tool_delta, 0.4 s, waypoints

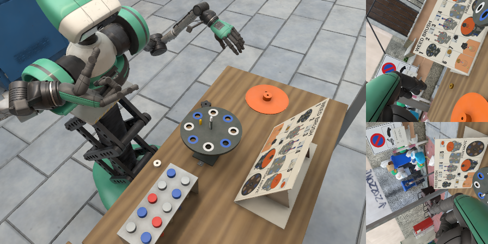R -177 382 494, 74 -47 49, 63 74 -25, 72, tips 15 -12 123, 15 106 124, 6 43 74, -10 40 66, -21 39 59. L 178 714 1046, 49 87 -9, -42 33 85, 96, tips 15 12 123, 21 -106 124, 4 -106 125, -13 -107 122, -28 -104 102. Base. Camera 966, -4 76 65, 100 5 0

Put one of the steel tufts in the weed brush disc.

R567558529547583606499t500500500i500500500m499500500r500500500l500500500 L500500500
